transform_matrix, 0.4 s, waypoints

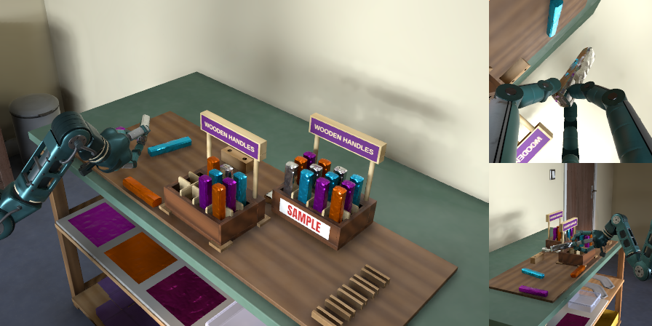R 491 147 172, 57 78 -24, -6 33 94, 19, tips 0 -23 152, 6 4 150, -20 11 152. Base. Camera 436 -1001 834, 23 80 -55, 96 -26 2
matrix: -0.818 -0.060 0.572 0.491 0.524 0.334 0.784 0.147 -0.238 0.941 -0.242 0.172; gripper: 0.019; thumb: 0.000 -0.023 0.152; index: 0.006 0.004 0.150; middle: -0.020 0.011 0.152
base: 0.000 0.000 0.000

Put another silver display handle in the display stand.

matrix: -0.717 -0.494 0.492 0.521 0.114 0.613 0.781 0.072 -0.688 0.616 -0.384 0.202; gripper: 0.004; thumb: 0.000 -0.005 0.143; index: -0.002 0.000 0.145; middle: 0.001 -0.005 0.139
base: 0.000 0.000 -0.001
